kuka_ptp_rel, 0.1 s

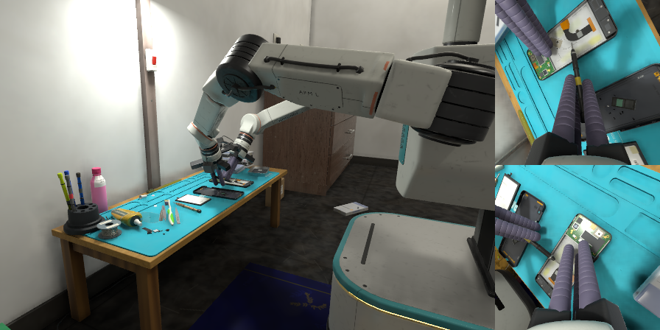R joints 98 44 56 73 127 51 -90, 752 -228 304, 23 54 -81, 97 -22 13, 11. L joints 102 0 46 59 -11 -46 109, 724 -138 309, 7 -51 -86, -94 26 -23, 14. Torso joints 171. Camera 137 817 652, 43 -87 -24, -89 -45 1

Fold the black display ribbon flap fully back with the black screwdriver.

R: GRIP(11.9)
L: PTP_REL {A1 -0.11, A2 -0.33, A3 0.00, A4 -0.37, A5 0.10, A6 -0.11, A7 0.11}
L: GRIP(0.0)
